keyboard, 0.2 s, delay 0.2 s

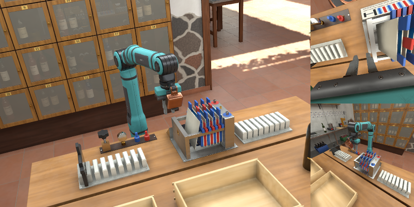R -18 698 1249, -4 100 -1, 96 4 27, 24. Base. Camera 1829, -5 46 88, 99 12 0

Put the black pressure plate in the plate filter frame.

> a46 r2 s16
